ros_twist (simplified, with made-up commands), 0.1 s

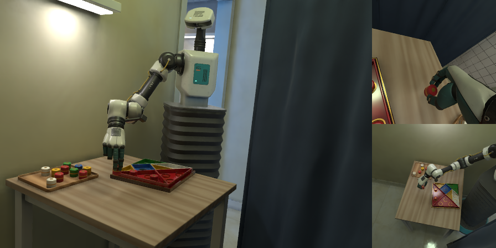R 505 -427 897, 0 -1 -100, 100 -3 0, 25, tips 15 27 124, 23 66 125, 6 68 125, -10 42 56, -22 41 51. Base. Camera 1512 -455 1206, -96 26 -14, 25 96 9

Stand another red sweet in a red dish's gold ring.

twist: {linear: {x: -0.033, y: 0.229, z: 0.005}, angular: {x: -0.01, y: 0.00, z: 0.62}}
gripper: {position: 0.010}
thumb: {thumb_x: 0.000, thumb_y: 0.000, thumb_z: 0.000}
index: {index_x: 0.000, index_y: 0.000, index_z: 0.000}
middle: {middle_x: 0.000, middle_y: 0.000, middle_z: 0.000}
ring: {ring_x: 0.000, ring_y: 0.000, ring_z: 0.000}
little: {little_x: 0.000, little_y: 0.000, little_z: 0.000}
cmd_vel: {linear: {x: 0.000, y: 0.000}, angular: {z: 0.00}}
